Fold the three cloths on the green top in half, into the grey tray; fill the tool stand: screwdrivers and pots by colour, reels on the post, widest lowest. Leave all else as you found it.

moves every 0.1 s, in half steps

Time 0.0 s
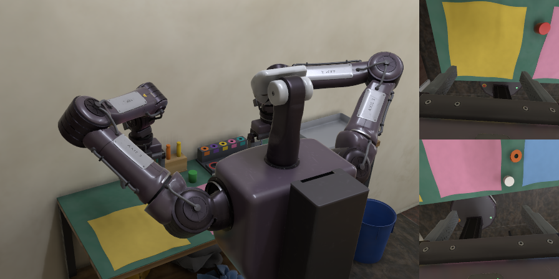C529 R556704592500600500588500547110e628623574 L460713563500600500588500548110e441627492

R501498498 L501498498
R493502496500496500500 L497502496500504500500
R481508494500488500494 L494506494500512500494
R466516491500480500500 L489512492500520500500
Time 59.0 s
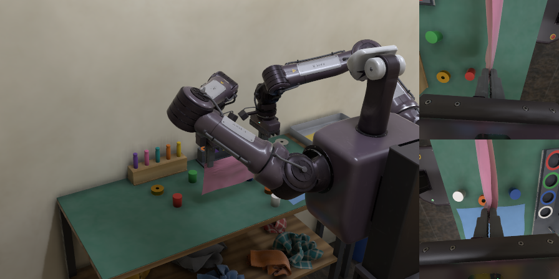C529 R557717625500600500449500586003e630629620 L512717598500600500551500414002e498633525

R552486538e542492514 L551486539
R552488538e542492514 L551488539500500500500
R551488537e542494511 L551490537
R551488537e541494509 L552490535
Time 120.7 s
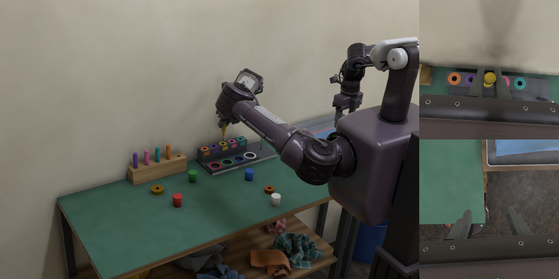C529 R637715672500600500581500558060e704632642 L523726684470582549585500552016e527651579

L499510497
L499508497498502499500
L500508496
L500508496500500500500
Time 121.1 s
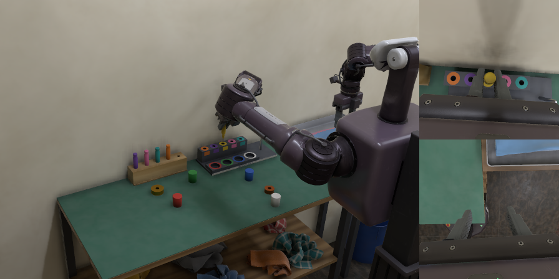C529 R637715672500600500581500558060e704632642 L523728684471582549586500551016e527652579

L499510497
L499510497
L500510496
L500510496
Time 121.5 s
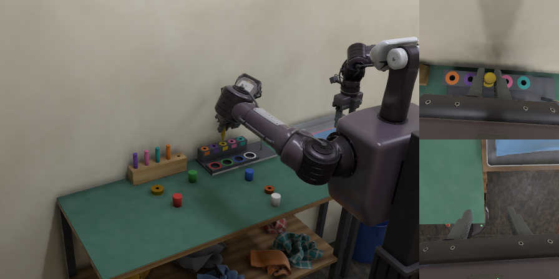C529 R637715672500600500581500558060e704632642 L523731683470582549586500552016e527653579

L501508498
L501508498
L499508497
L499510497
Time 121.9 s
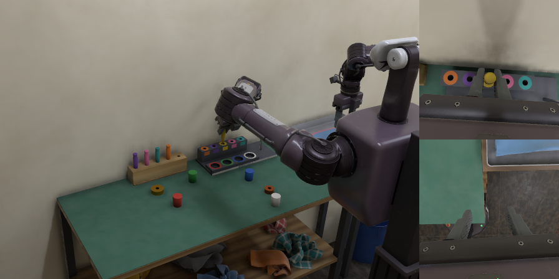C529 R637715672500600500581500558060e704632642 L523733684470582549586500552016e527655579

L499510497
L502510496
L502510496
L499508497
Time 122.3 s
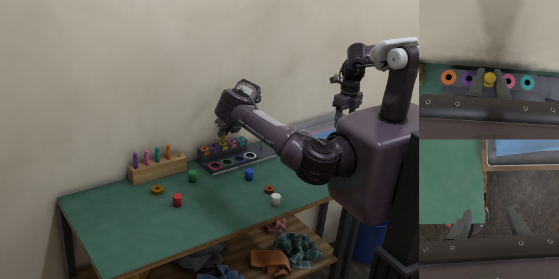C529 R637715672500600500581500558060e704632642 L523736684470582549586500552016e527656580

L499508497e507502508
L499510497
L500510496
L500510496
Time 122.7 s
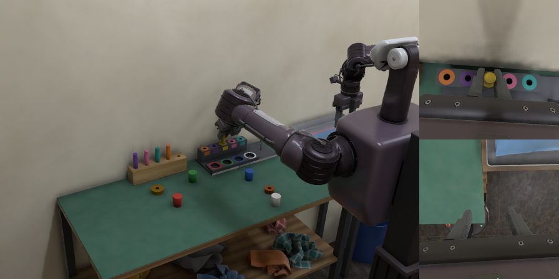C529 R637715672500600500581500558060e704632642 L523738684471582549586500552016e527656580

L499508497
L499506497
hold
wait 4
L498498495
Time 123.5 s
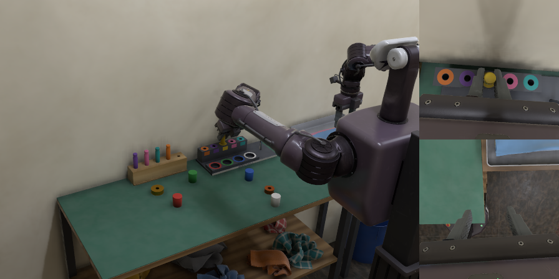C529 R637715672500600500581500558060e704632642 L523739684471582549586500552016e527657580

hold
hold
L497498496500500500512
hold
hold
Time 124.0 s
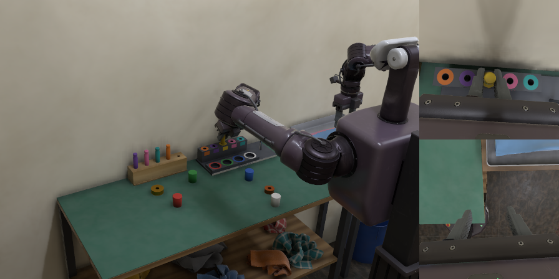C529 R637715672500600500581500558060e704632642 L523739684471582549586500551016e527657580

hold
hold
hold
hold
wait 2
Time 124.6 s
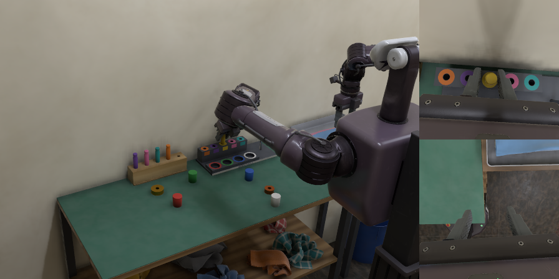C529 R637715672500600500581500558060e704632642 L523739683471582549586500552028e527657580

L505488491
L510476482
L512464477
L515456472
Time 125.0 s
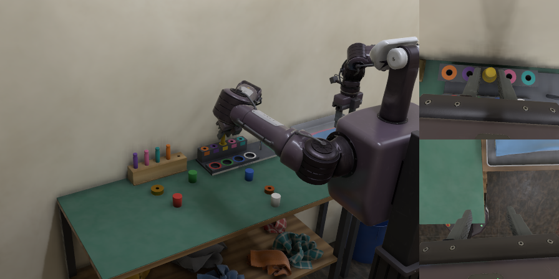C529 R637715672500600500581500558060e704632642 L524735681471582549586500551028e525655578

L516454470
L508456468e493474483
L484466459e484476471
L457476454
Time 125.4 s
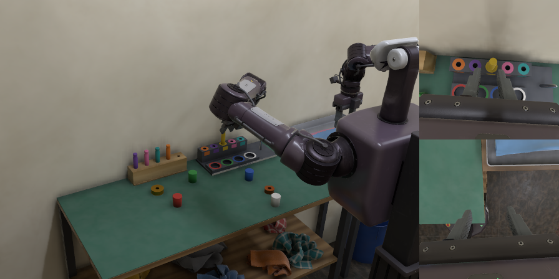C529 R637715672500600500581500558060e704632642 L526726675471582549586500551028e522649571

L434490450
L422500451
L421502453e471506448
L420500454e477502451
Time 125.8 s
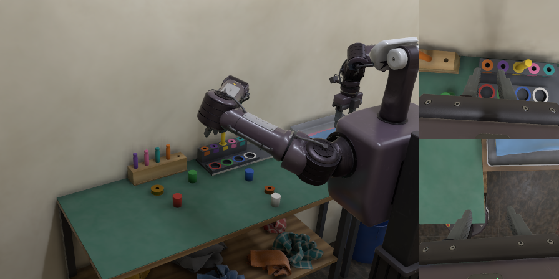C529 R637715672500600500581500558060e704632642 L509725663471582549586500552028e514649558

L421500453
L421502453
L421502453
L421504453
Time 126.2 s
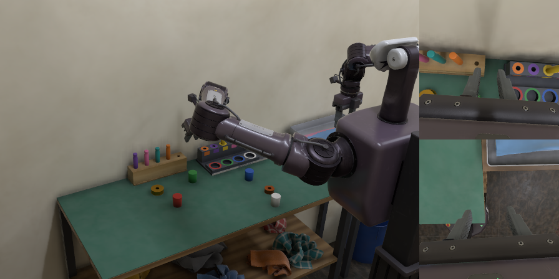C529 R637715672500600500581500558060e704632642 L491725653471582549586500551028e509652545

L424508459e491508470
L430514469501498503500e495506484
L451522489
L471530507500500500500
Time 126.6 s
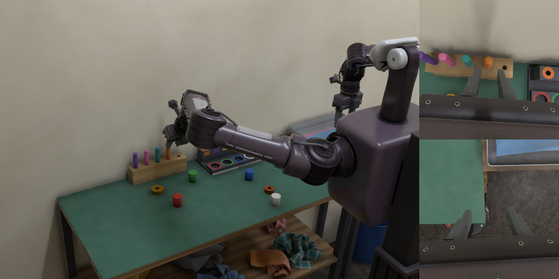C529 R637715672500600500581499558060e704632642 L476729647470582549585500552028e507654540

L483532518
L489532521
L491532520
L490532518
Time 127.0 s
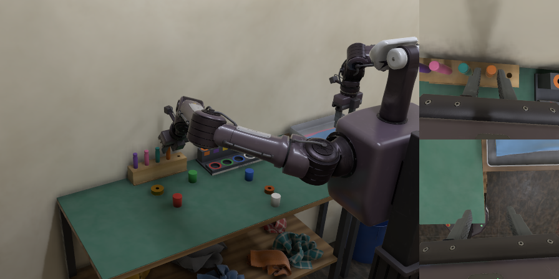C529 R637715672500600500581500558060e704632642 L472737651470582549586500552028e508657546

L492524514
L495516509
L500506504
hold
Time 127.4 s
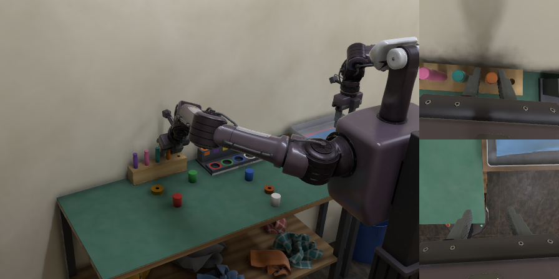C529 R637715672500600500581500558060e704632642 L471741654470582549586500552028e508660550

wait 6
L503498499500500500472
hold
hold
hold
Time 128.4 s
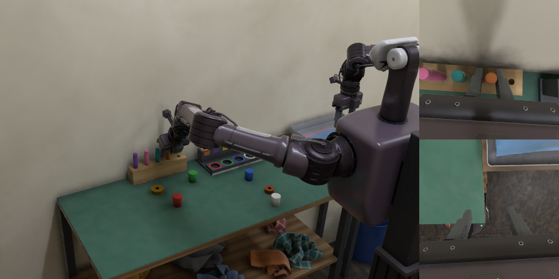C529 R637715672500600500581500558060e704632642 L471741654470582549586500552017e508660550

hold
hold
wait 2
L502484496
L502468496
